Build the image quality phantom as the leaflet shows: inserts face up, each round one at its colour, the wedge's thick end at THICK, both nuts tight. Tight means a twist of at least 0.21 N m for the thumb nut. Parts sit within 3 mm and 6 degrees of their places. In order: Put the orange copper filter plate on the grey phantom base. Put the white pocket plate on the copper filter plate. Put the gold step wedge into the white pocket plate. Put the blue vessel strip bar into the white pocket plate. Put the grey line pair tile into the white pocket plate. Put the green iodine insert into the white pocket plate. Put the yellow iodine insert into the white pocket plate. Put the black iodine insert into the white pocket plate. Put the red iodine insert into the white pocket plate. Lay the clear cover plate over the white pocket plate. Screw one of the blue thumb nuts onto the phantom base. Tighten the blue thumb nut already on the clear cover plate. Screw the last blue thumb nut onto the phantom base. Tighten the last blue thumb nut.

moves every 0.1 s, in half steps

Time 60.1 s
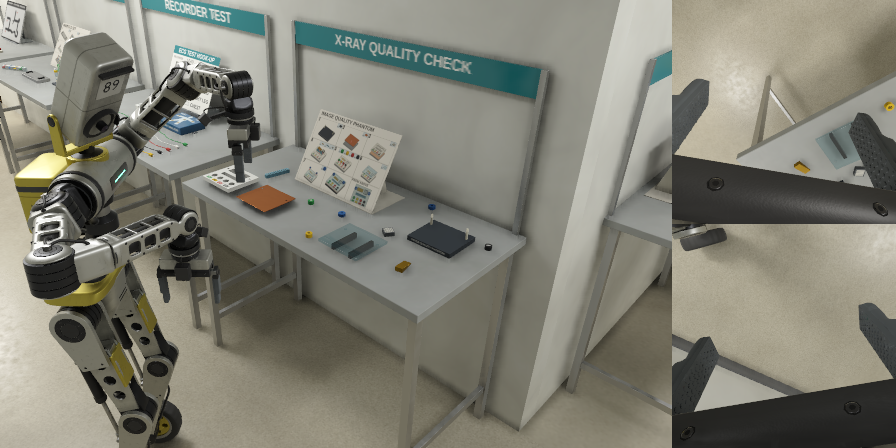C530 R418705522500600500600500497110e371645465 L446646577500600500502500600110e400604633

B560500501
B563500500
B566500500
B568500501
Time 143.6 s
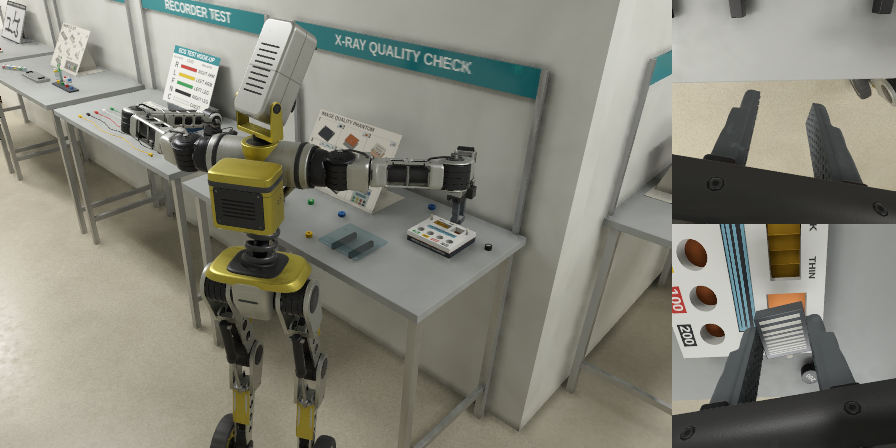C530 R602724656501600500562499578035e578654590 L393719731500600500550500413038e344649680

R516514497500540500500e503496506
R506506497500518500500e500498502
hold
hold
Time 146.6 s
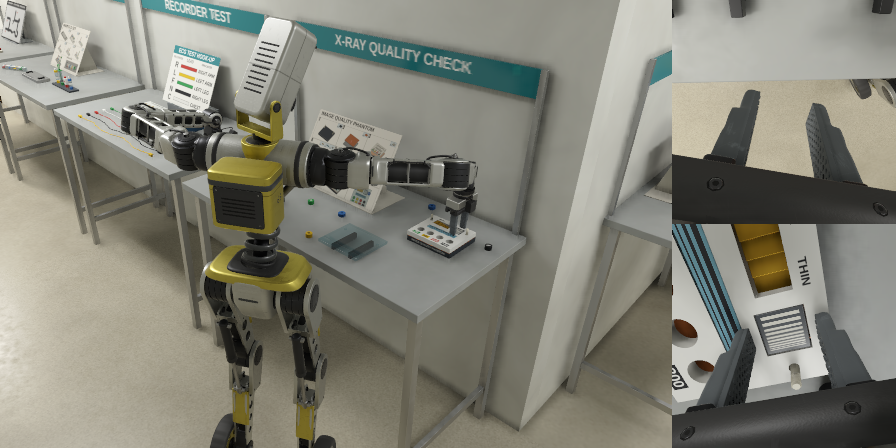C530 R603735656499600502572500569048e578655593 L393719731500600500550500413038e344648680

R498476500
R483460511500498500500
R460450524500492500500
R431448540500484498500
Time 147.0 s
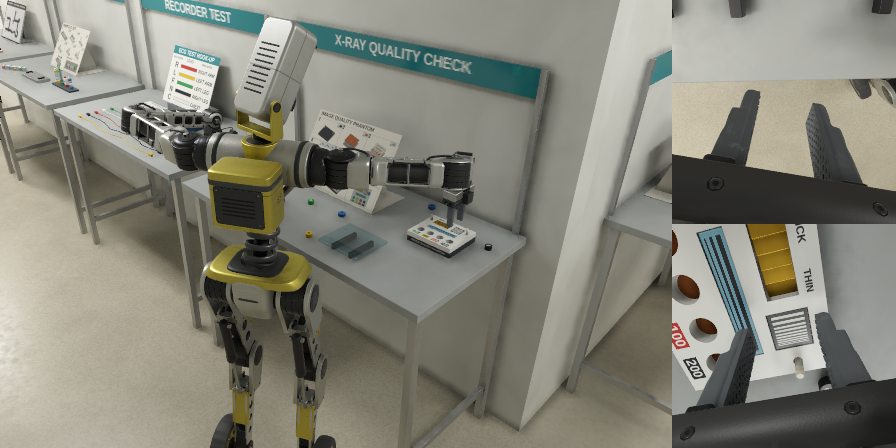C530 R598727659499600502570499571048e578654591 L393719731500600500550500413038e344648680

R406456552500478498500
R395466559500474500500
R393474561498472500500
R391482562498472500500e496486567
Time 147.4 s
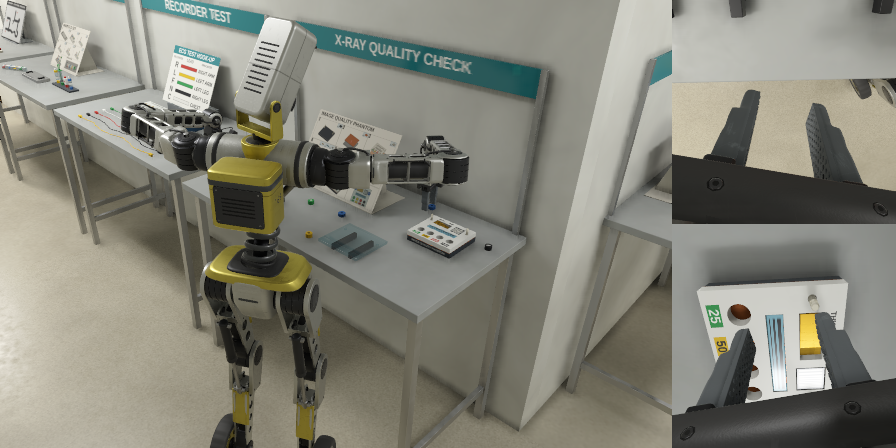C530 R576719671500600501555499583048e578652599 L393719731500600500550500413038e344648680

R389488562500472500500e492482575
R389492562500472502500e489490577
R389496562500472502500e481496586
R389500562500474500500e472492593
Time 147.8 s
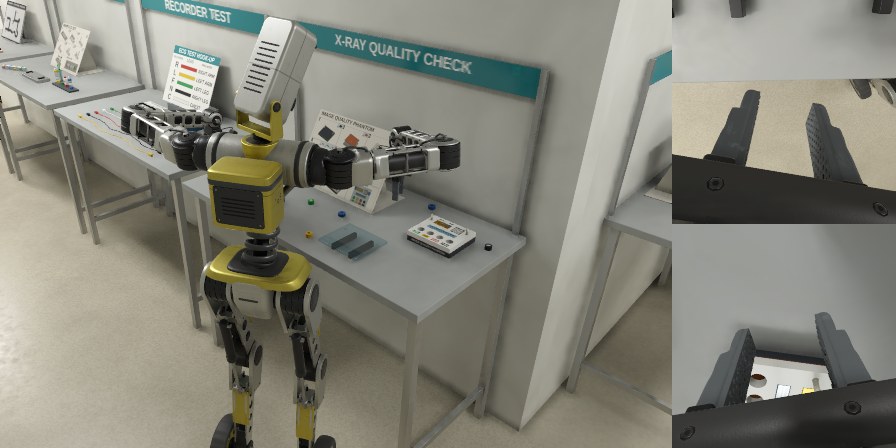C530 R551717685499600501536499593048e576650618 L393719731500600500550500413038e344648680

R389502564500474500500
R391504564500472500500
R391506562500472500500
R391510562502472500500
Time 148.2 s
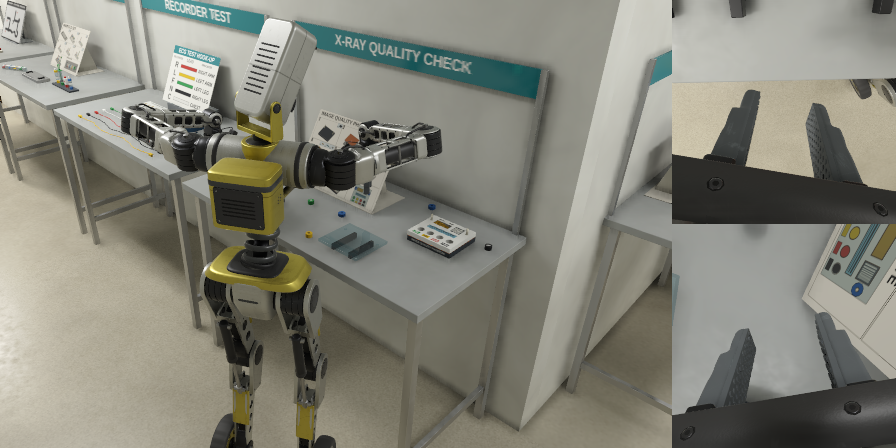C530 R527718699500600500515500599048e565649639 L393719731500600500550500413038e344649680

R389512562502472500500
R391516562500474500500
R391520562500474500500
R393524561502472500500
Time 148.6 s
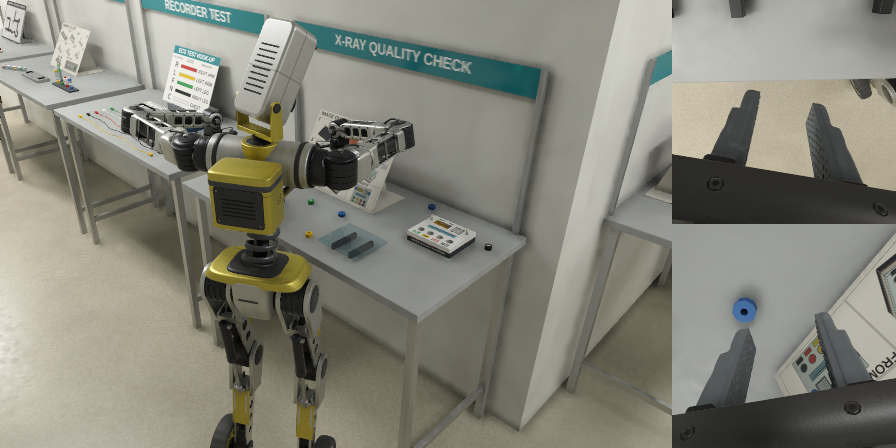C530 R502721713500600500494500600048e547653658 L393719731500600500550500413038e344649680

R395528559502472500500
R414530550500478500500
R437526538500484500500
R468516521502490502500
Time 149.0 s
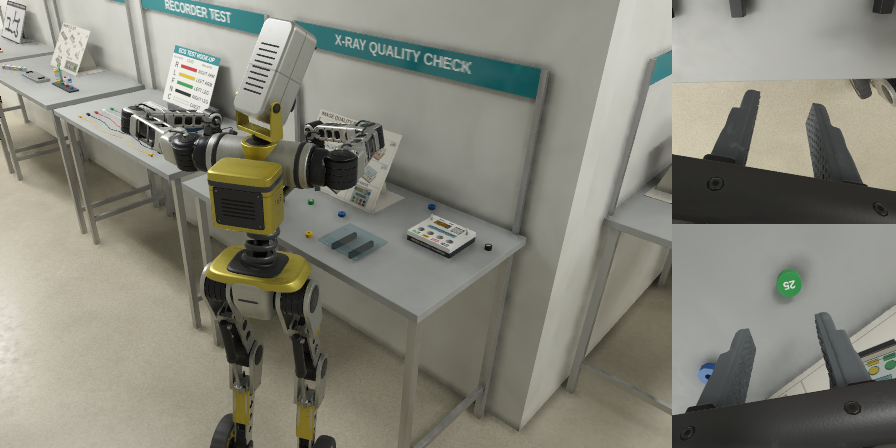C530 R482727723500600499477501597048e526658668 L393719731500600500550500413038e344649680

hold
hold
hold
R492534499
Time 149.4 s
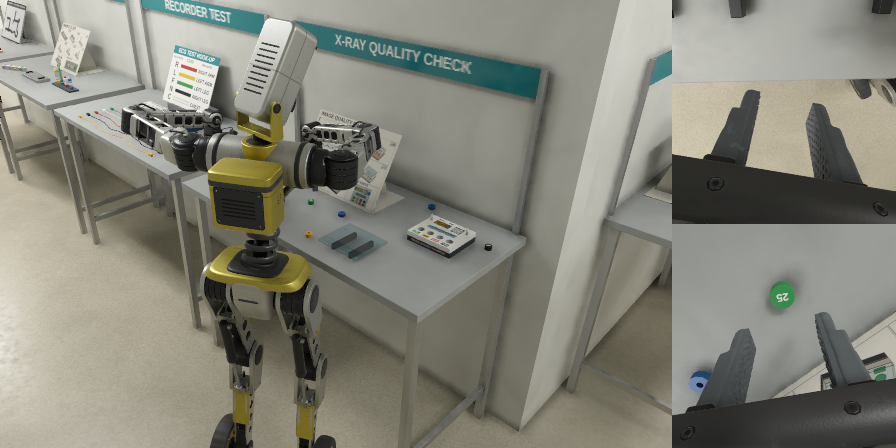C530 R481728724500600501476499597048e525659668 L393719731500600500550500413038e344649680

R484564497
R488562497
R496542500
R500528500
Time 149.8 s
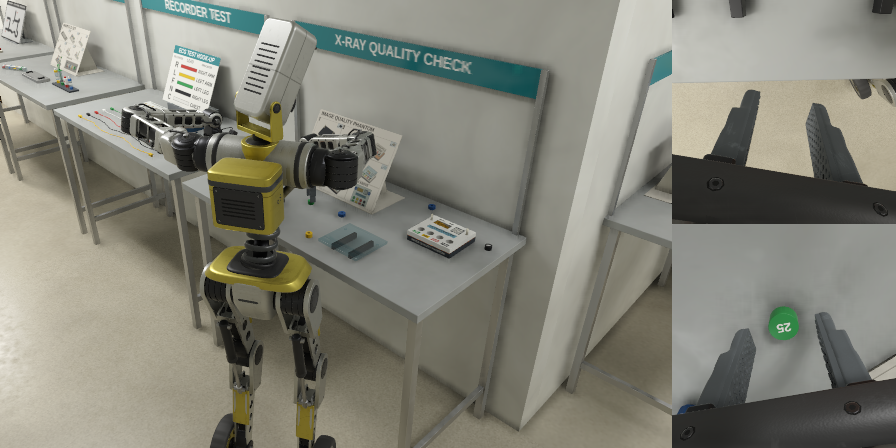C530 R479740724500600500476499597048e522665668 L393719731500600500550500413038e344649680

R500518500
R500510500
hold
hold
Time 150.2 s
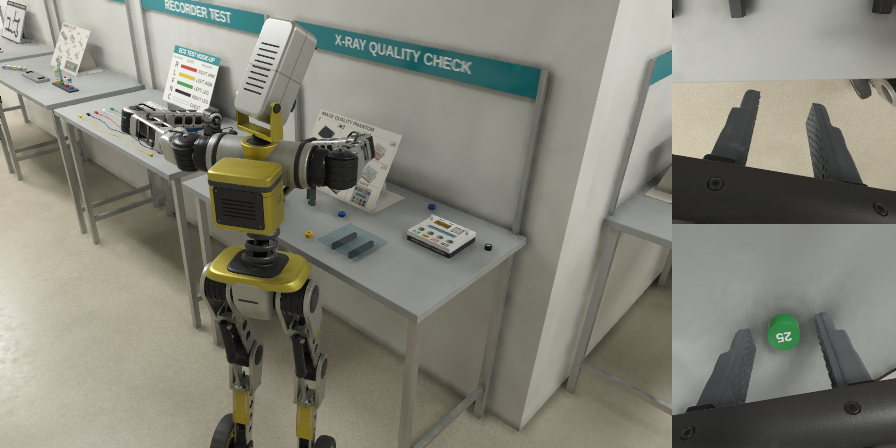C530 R479743724500600501476499597048e521667668 L393719731500600500550500413038e344649680

R500498500500500500460
R500498500500500500460
R500500500500500500463
hold
R500498500
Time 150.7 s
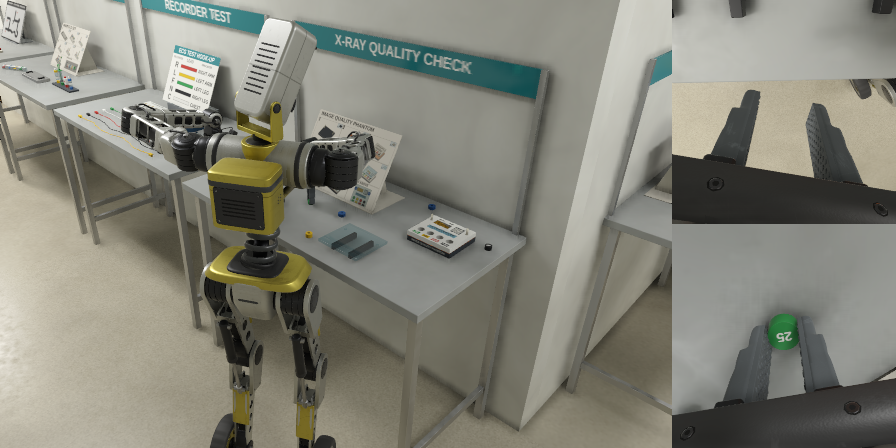C530 R479743724500600501476499597022e521667668 L393719731500600500550500413038e344649680

R500488500
R504476498
R523462484500502500500
R546452470500506500500e565458484
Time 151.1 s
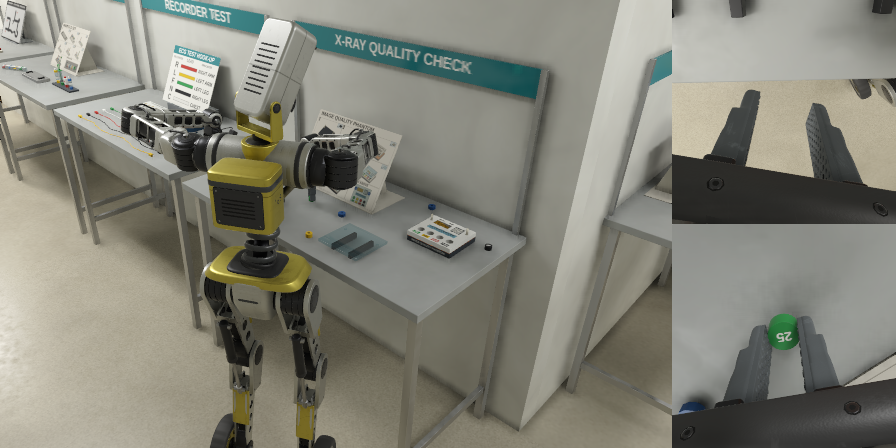C530 R481738722500600501476499597022e525664668 L393719731500600500550500413038e344649680

R572452452500508500500
R593460436498512500500
R602470429498514500500
R604476427498514500500
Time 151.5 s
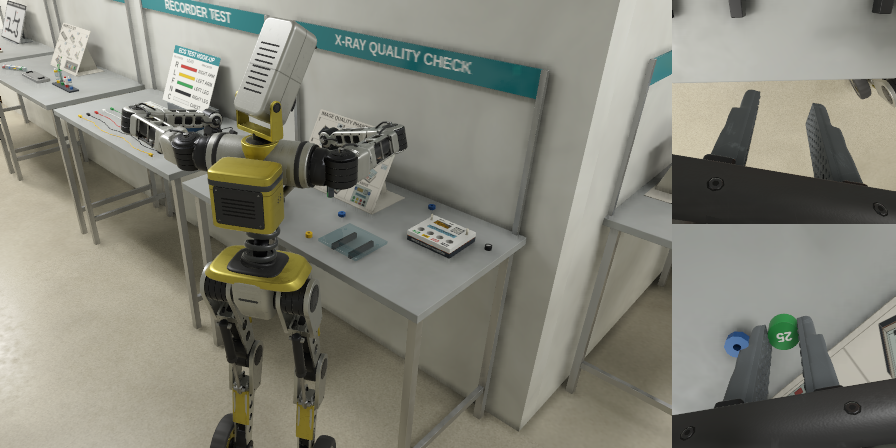C530 R500728710500600502484498599022e547655658 L393719731500600500550500413038e344648680

R606484427498514500500
R608488427498514500500
R608492427498514498500
R606494427498514498500
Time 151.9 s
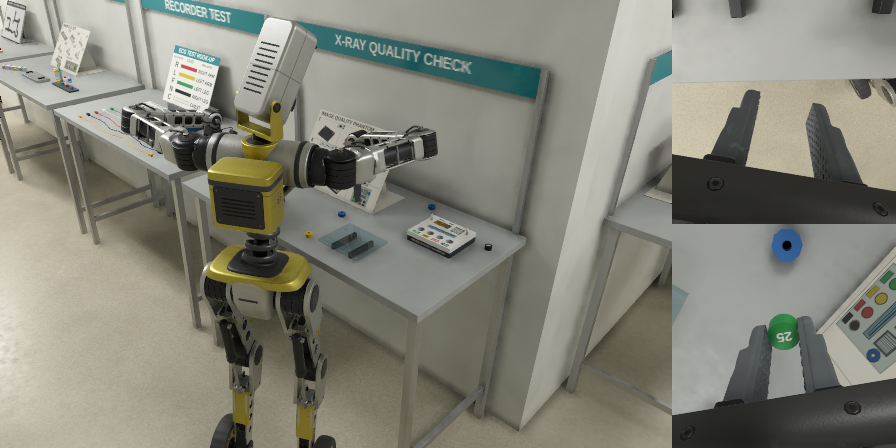C530 R524725694500600501495499600022e566652638 L393719731500600500550500413038e344648680

R606496427498514500500e553492395
R608498427498514500500e543494394
R606500427500514500500e533500391
R606502427500514500500
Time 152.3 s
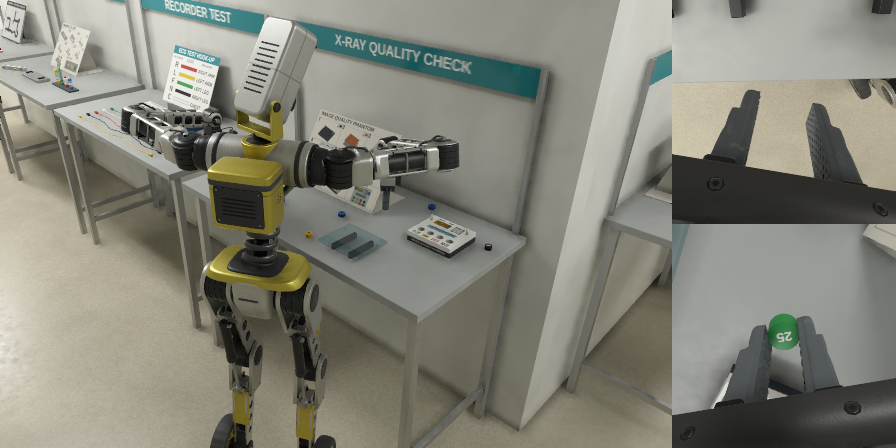C530 R547725677500600501506499600022e577651613 L393719731500600500550500413038e344648680

R606504427498514498500
R602506429498512498500
R583506441500510500500
R563506459500508500500
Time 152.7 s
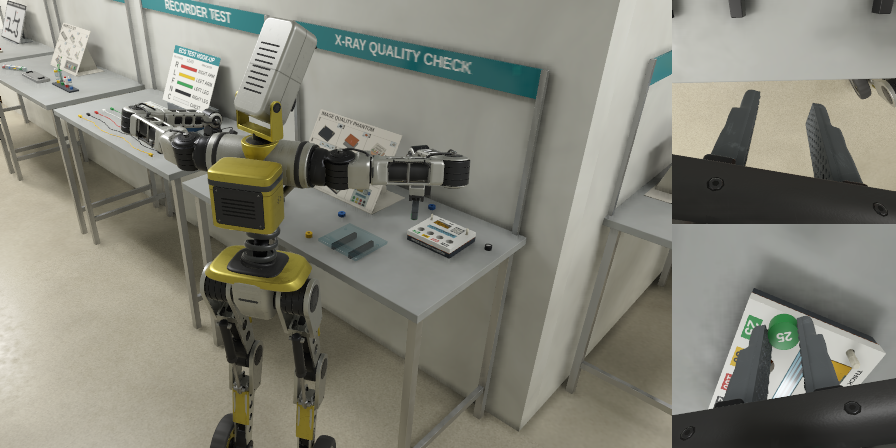C530 R569726662500600501515499599022e578653592 L393719731500600500550500413038e344648680

R534504479
hold
R500500500
hold
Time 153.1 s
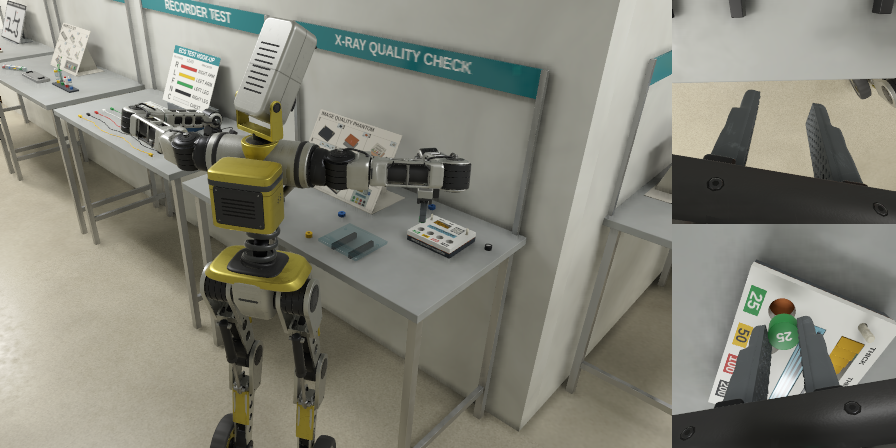C530 R573726659500600500517500599022e578654589 L393719731500600500550500413038e344648680

R500504500500502502500
R498518500503502512500
R496530498504500522500
R498528498503500516500
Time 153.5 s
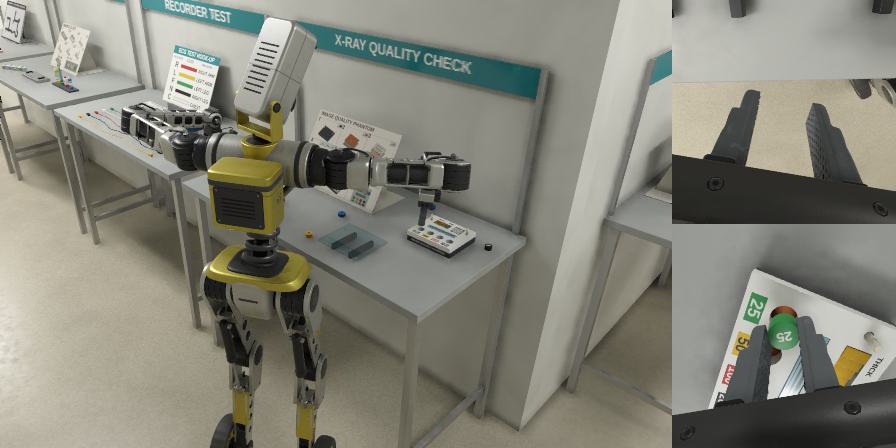C530 R573730659491600502518500598022e578654589 L393719731500600500550500413038e344648680

R500518500
R500510500
R500508500
R500506500
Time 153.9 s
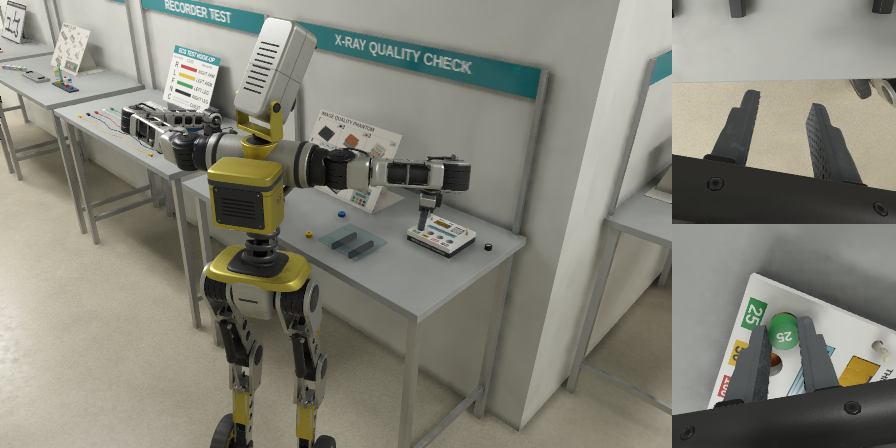C530 R573733659489599503518499598022e578655590 L393719731500600500550500413038e344648680

hold
R502502500
R504502500
R502502500497500494500
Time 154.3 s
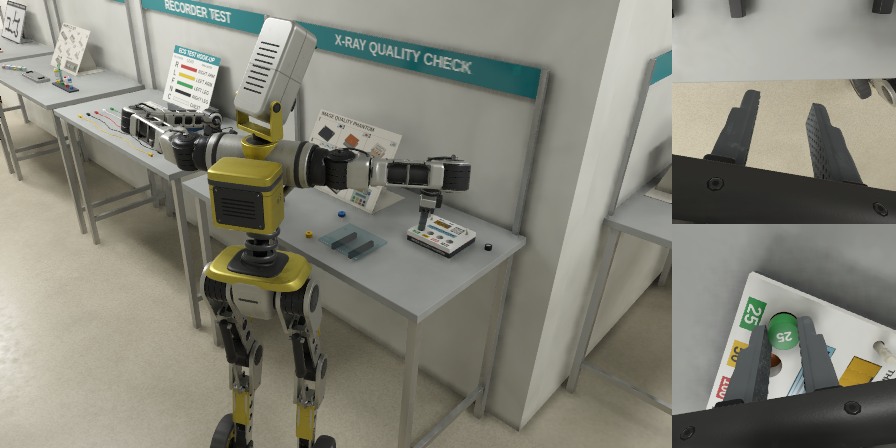C530 R573734659489599503518499598022e578655590 L393719731500600500550500413038e344648680

R500502500497500486500
R500502500499500484500
R498504500499500488500
R498506500
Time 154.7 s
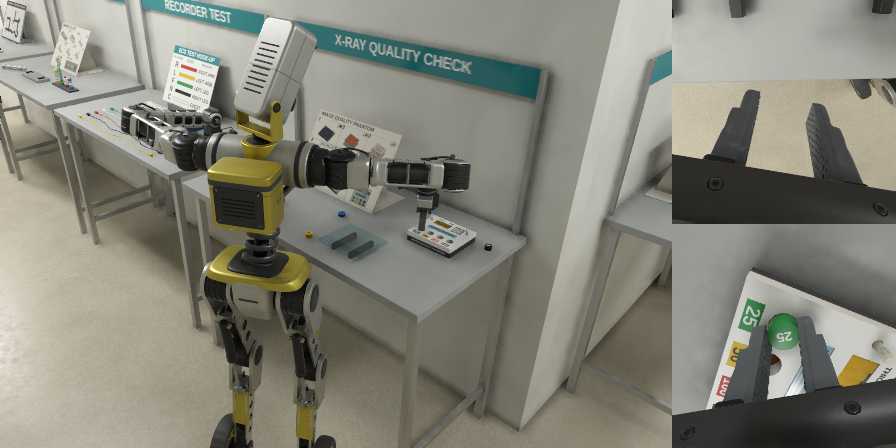C530 R573734659499600501518499598022e578655591 L393719731500600500550500413038e344648680

R498508500498500498500
hold
hold
hold
R500500500500500500526
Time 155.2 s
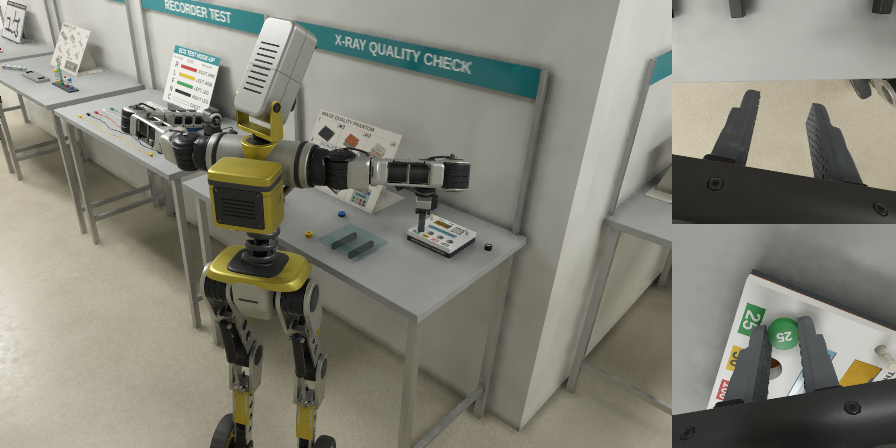C530 R573735659500600500518500598022e578655592 L393719731500600500550500413038e344648680

hold
hold
hold
R500494500
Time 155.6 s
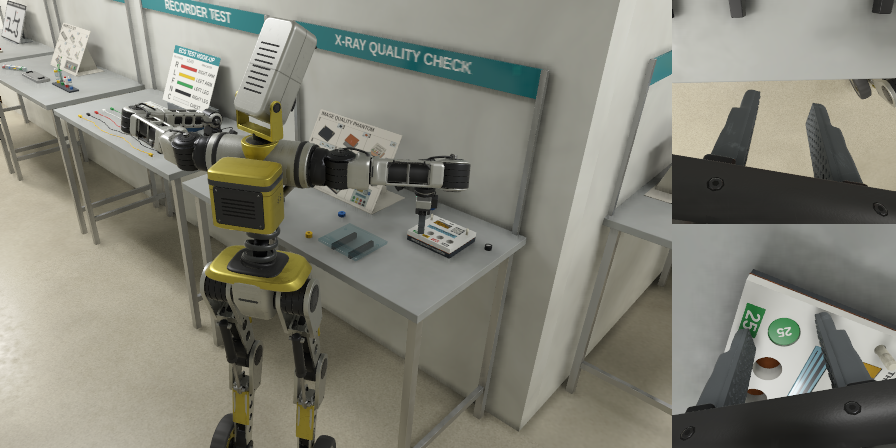C530 R573735659500600500518500598048e578655592 L393719731500600500550500413038e344648680

R500484500
R486472501500498500500
R456462504500494500500
R420462505500486500500
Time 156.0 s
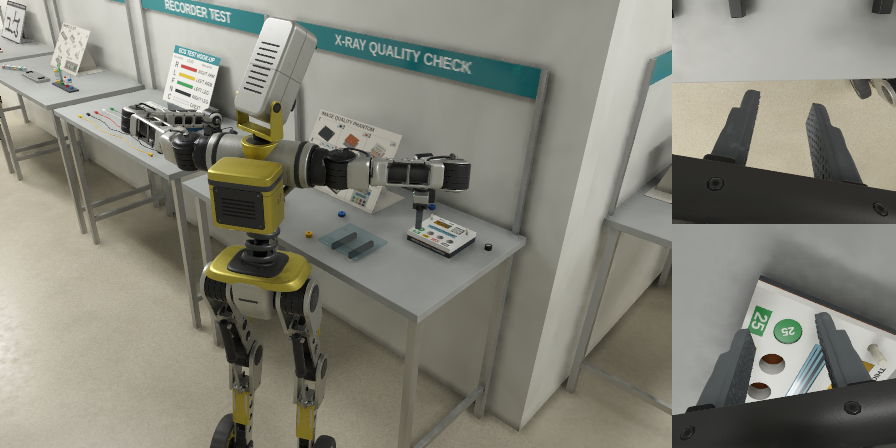C530 R568729660500600500516500599048e578654591 L393719731500600500550500413038e344648680

R390472505500478500500e502490528
R372480507500472500500e502488550
R364488508500468500500e500492572
R364496508500468500500e494494589 Le500504500
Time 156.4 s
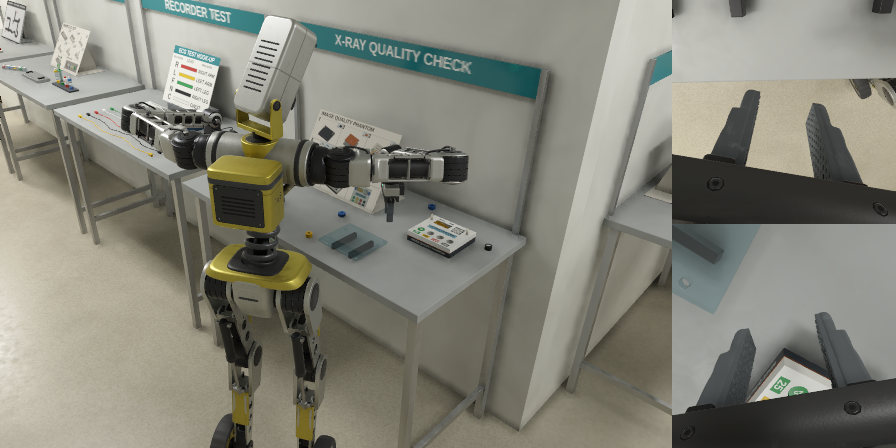C530 R541724661501600501495499600048e578652601 L393719731500600500550500413038e344648680

R364500508500470502500e485496604
R364502508500470502500e470498621
R364504508498470502500
R364506510500470502500
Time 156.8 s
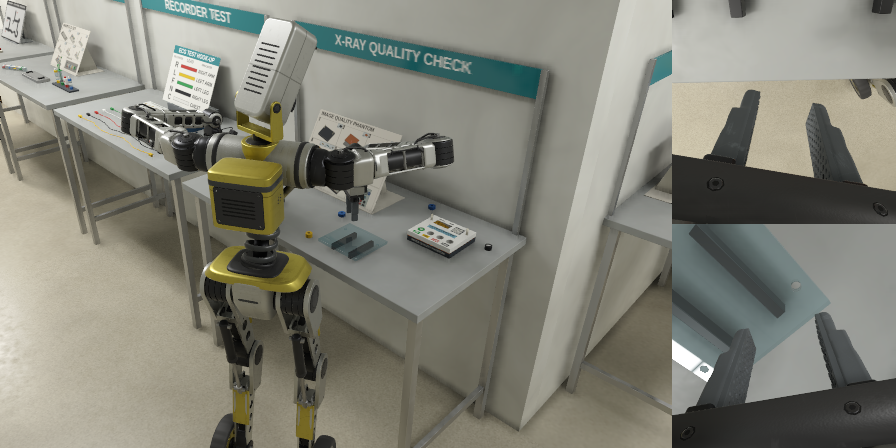C530 R511725663500600500472500596048e572652628 L393719731500600500550500413038e344649680

R366512507500470502500
R376514507500472502500
R400514507500478500500e419512587
R434510506500484500500
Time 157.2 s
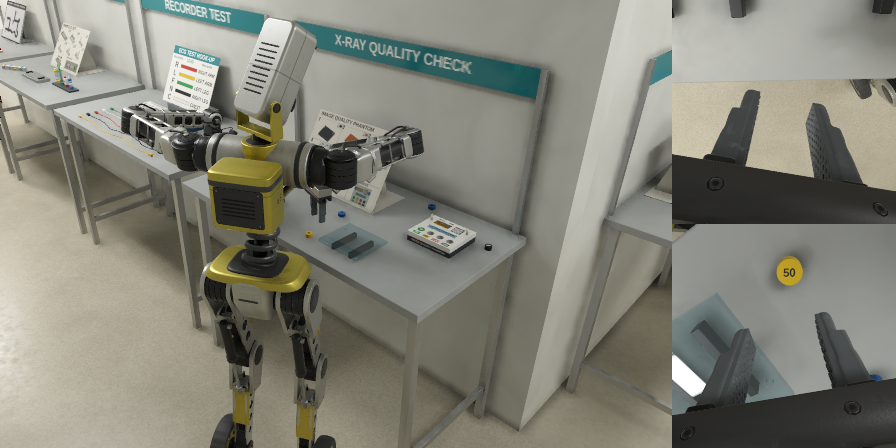C530 R485728664501600500453500588048e554655652 L393719731500600500550500413038e344649680

R472504502
hold
R502500500500500502500
hold
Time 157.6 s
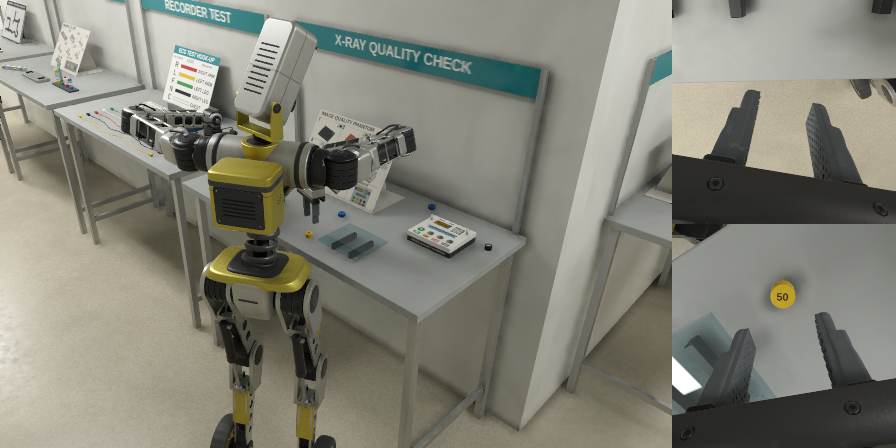C530 R481728664500600500450500587048e551656655 L393719731500600500550500413038e344649680

hold
R492532497
R485562493
R488560495
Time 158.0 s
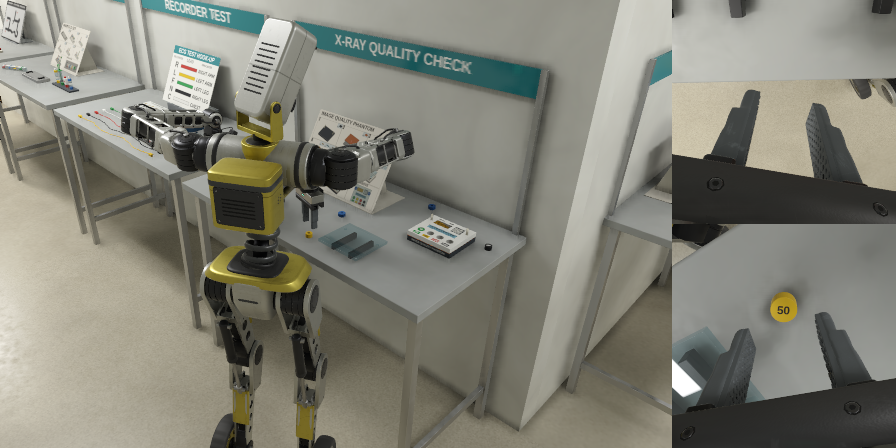C530 R480735663500600500450500587048e549661656 L393719731500600500550500413038e344649680

R496544498
R500530500
R500518500
hold
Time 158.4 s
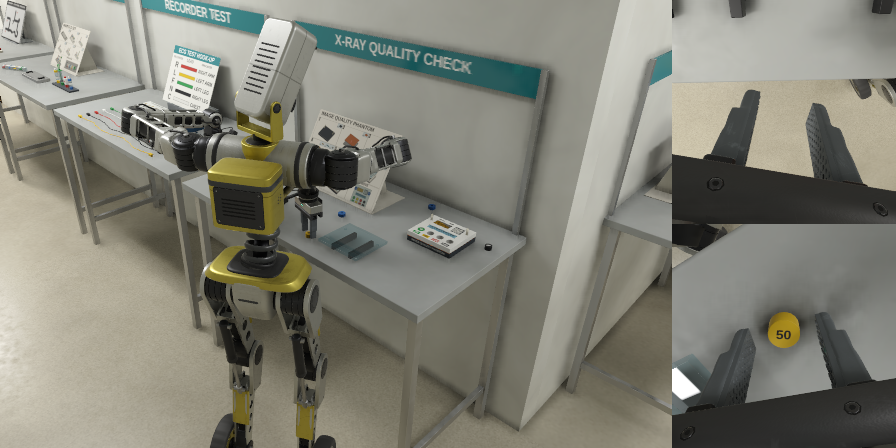C530 R479742663500600500450500587048e548665656 L393719731500600500550500413038e344649680

R500502500
hold
hold
R500500500500500500460
R500500500500500500460
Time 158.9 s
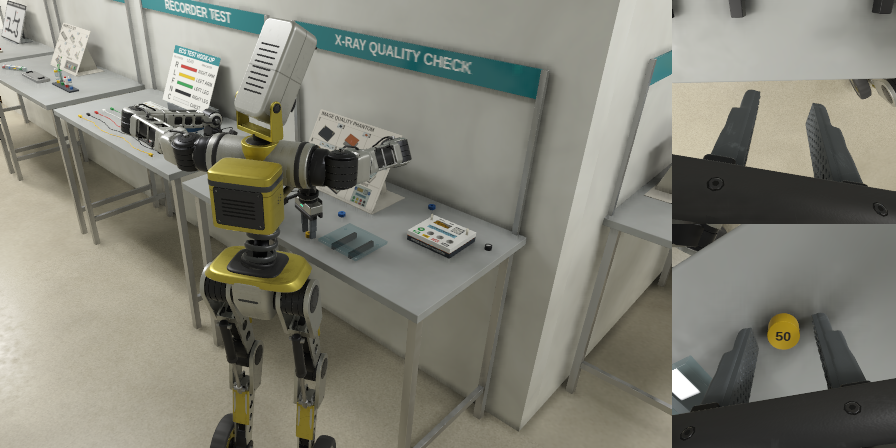C530 R479743663500600500450499587028e548666656 L393719731500600500550500413038e344649680

R500500500500500500460
R500500500500500500490
R500494500500500500490
R500482500500500500490
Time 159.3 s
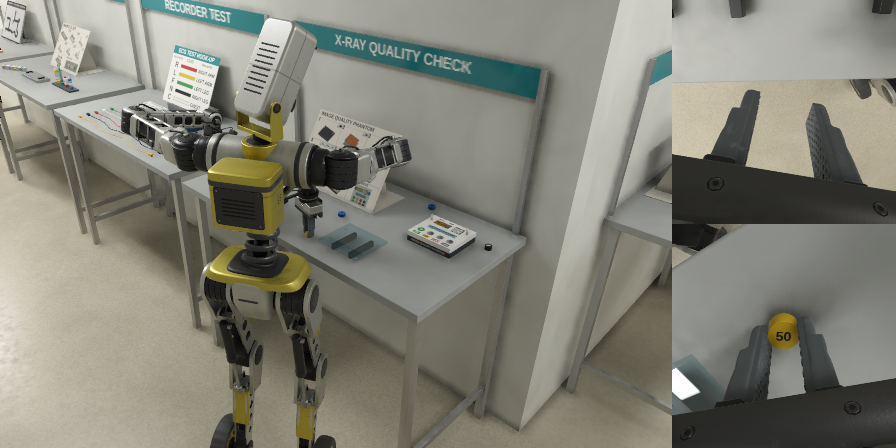C530 R479741663500600500450500587022e548665656 L393719731500600500550500413038e344649680

R508464499500504500500
R524446498500510500500e525458486
R548434494500524500500
R576432492500540500500
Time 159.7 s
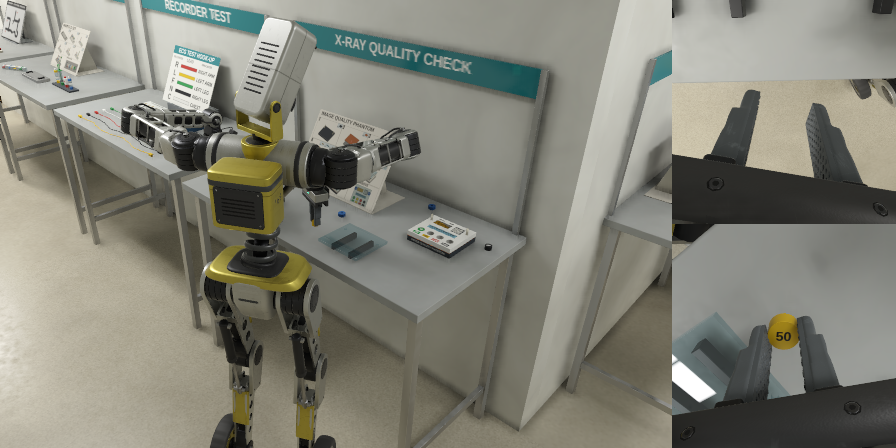C530 R487729662500600501462499593022e554657652 L393719731500600500550500413038e344649680

R597442490500552500500
R609454489498556500500
R615466488498554500500
R617476488500554498500e557482373
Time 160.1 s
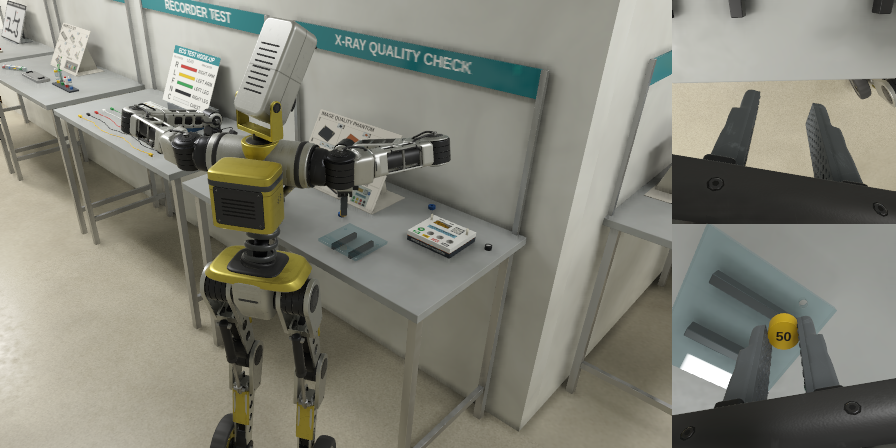C530 R511719660499600501504499600022e572652628 L393719731500600500550500413038e344649680

R619484488500556498500
R619490488500556498500
R619496488498554498500
R621502488498554500500
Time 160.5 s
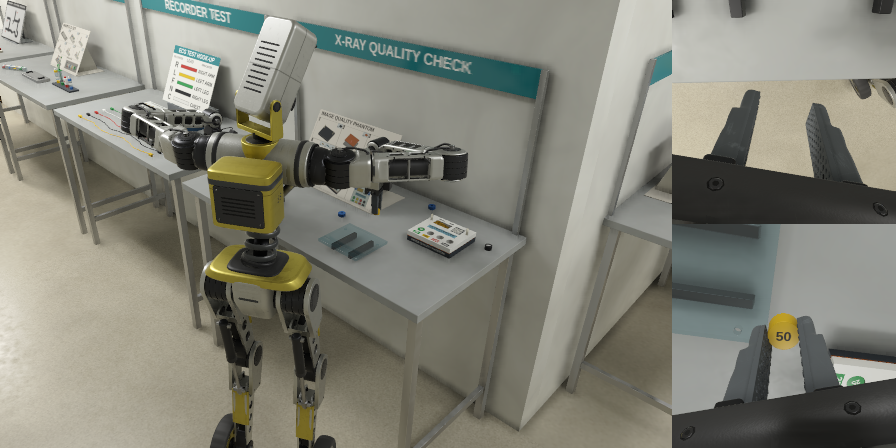C530 R538717657500600500545500589022e578651601 L393719731500600500550500413038e344648680

R621506488500556500500
R619512488500556498500
R617518488500554498500
R617524488500554498500
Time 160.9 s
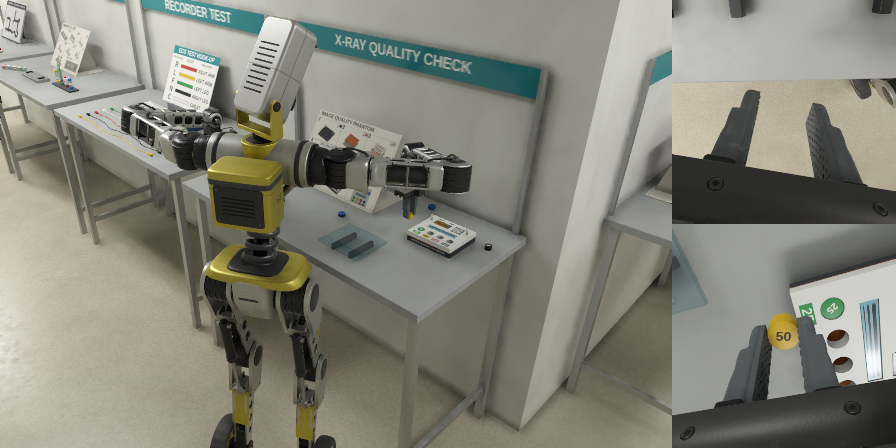C530 R565721654500600500578500563022e577653585 L393719731500600500550500413038e344648680

R603528489500550498500
R580530493500540498500
R550522496500524498500
R520510498
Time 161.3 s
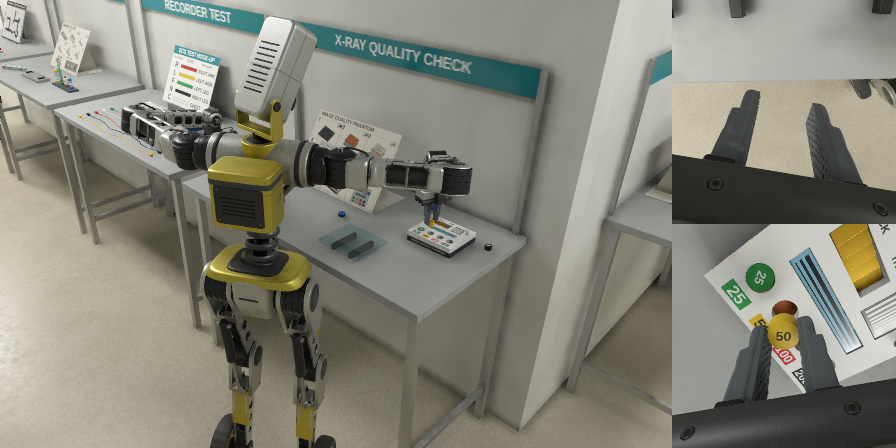C530 R580726653500600500591500541022e577654583 L393719731500600500550500413038e344648680

hold
R498500502500500500500
hold
hold
hold
